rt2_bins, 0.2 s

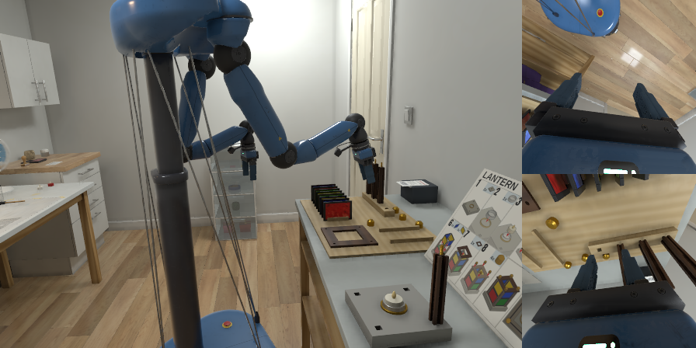R 609 -198 150, 25 -8 -97, 32 95 0, 45. L 271 244 110, 0 0 -100, 0 100 0, 94. Base. Camera -248 -1283 512, 34 91 -24, 93 -36 -5

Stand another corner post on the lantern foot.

0 145 141 126 128 128 128 132 128 128 128 128 128 128 0 128 128 128
